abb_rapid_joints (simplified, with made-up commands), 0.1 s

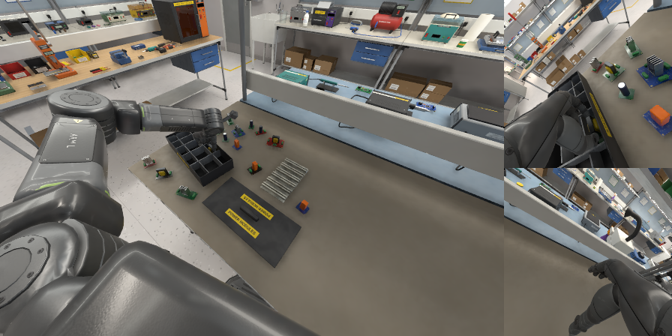R joints 138 84 -108 121 -104 95 -120, 381 -417 1174, 0 0 -100, 88 -48 0, 96, tips 15 -12 123, 21 106 124, 4 106 125, -13 107 122, -28 104 102. L joints 94 56 -116 91 53 -76 112, 518 433 901, 2 1 -100, -43 -90 -2, 21, tips 15 -23 124, 15 -72 125, 6 -45 63, -10 -43 56, -22 -42 51. Torso joints 334. Base. Head 23 49. Camera 70 31 1421, 59 26 -76, 40 -92 -1
T_ROB_R: MoveAbsJ [138.4,83.6,-108.4,120.8,-104.2,95.3,-119.5], v10, fine, tool0;
T_ROB_R: g_MoveTo 96.0;
T_ROB_R: Set_thumb [15.0,-12.0,123.1];
T_ROB_R: Set_index [21.1,105.7,124.2];
T_ROB_R: Set_middle [4.0,106.3,125.3];
T_ROB_R: Set_ring [-12.5,106.7,121.6];
T_ROB_R: Set_little [-28.1,104.4,102.2];
T_ROB_L: MoveAbsJ [93.9,55.6,-116.3,90.5,52.7,-75.9,112.0], v10, fine, tool0;
T_ROB_L: g_MoveTo 20.5;
T_ROB_L: Set_thumb [15.2,-22.6,124.2];
T_ROB_L: Set_index [15.3,-71.6,124.9];
T_ROB_L: Set_middle [6.4,-44.6,63.0];
T_ROB_L: Set_ring [-10.1,-43.3,55.8];
T_ROB_L: Set_little [-22.0,-41.6,50.7];
Set_torso [333.6];
Set_base [0.0,0.0,0.0];
Set_head [23.5,49.0];

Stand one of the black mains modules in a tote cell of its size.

T_ROB_L: MoveAbsJ [93.8,55.7,-116.2,90.7,52.6,-75.9,112.2], v10, fine, tool0;
T_ROB_L: g_MoveTo 23.0;
T_ROB_L: Set_thumb [15.3,-21.8,124.2];
T_ROB_L: Set_index [15.3,-72.3,124.8];
T_ROB_L: Set_middle [6.3,-44.7,62.9];
T_ROB_L: Set_ring [-10.2,-43.5,55.6];
T_ROB_L: Set_little [-21.7,-41.5,50.6];
Set_base [0.0,0.2,0.0];
Set_head [23.4,48.9];
